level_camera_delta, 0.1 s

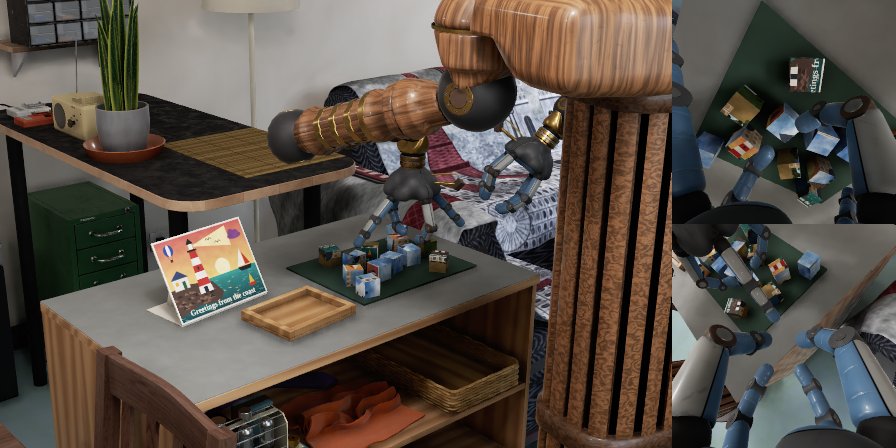R 389 725 2277, -63 76 -14, 59 59 56, 51, tips 0 -35 179, 35 0 179, 0 35 179, -35 0 179. L 178 790 2177, 0 100 0, 51 0 -86, 45, tips 0 32 163, 146 0 158, 0 -32 162, -146 0 158. Base. Camera 857, 0 33 95, 100 0 0

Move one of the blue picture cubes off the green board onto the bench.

R500500500500500500501i500500500m500500500r500500500 L499500499500500500501t500500500i500500501m500500500r500500501 B500500500
